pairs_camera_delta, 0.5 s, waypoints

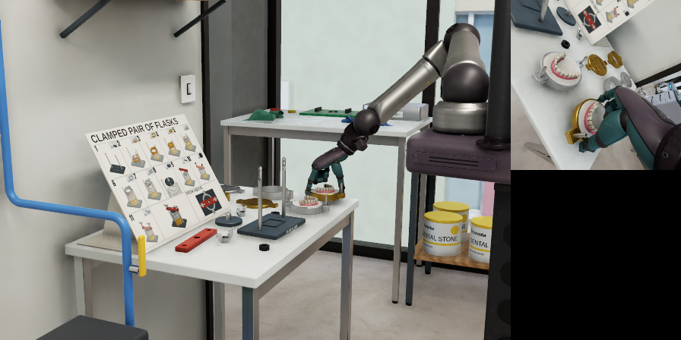R 204 63 1916, -1 95 32, -100 -1 1, 59, tips 16 -4 125, 15 96 126, 6 44 67, -10 40 60, -21 40 54. Camera 482, 0 -98 -20

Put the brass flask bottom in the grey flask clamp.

position x=-4 y=-61 z=-43 rotation rx=+0.0 ry=-0.5 rz=-0.1 grip=-15 thumb thumb_x=+1 thumb_y=+27 thumb_z=+2 index index_x=+1 index_y=-27 index_z=+1 middle middle_x=+0 middle_y=+1 middle_z=-5 ring ring_x=+0 ring_y=+1 ring_z=-3 little little_x=+0 little_y=+0 little_z=-2
